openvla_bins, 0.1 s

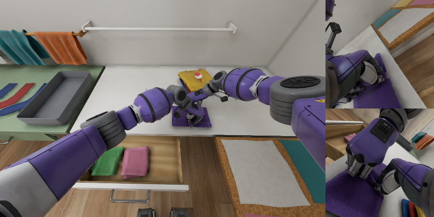R 163 4 681, -3 62 78, -100 -2 -3, 2, tips 16 34 124, 21 52 126, 3 50 126, -12 47 121. L 159 72 627, 0 61 79, -100 0 0, 1, tips 14 -35 124, 21 -52 126, 7 -51 126, -13 -49 122. Base. Head 0 52. Camera 1356, 0 -62 -78

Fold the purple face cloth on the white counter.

128 126 126 128 128 128 0 128 128 128 128 128 128 128 128 128 128 128 128 128 126 125 128 128 128 0 128 128 128 128 128 128 128 128 128 128 128 128 128 128 128 128 128
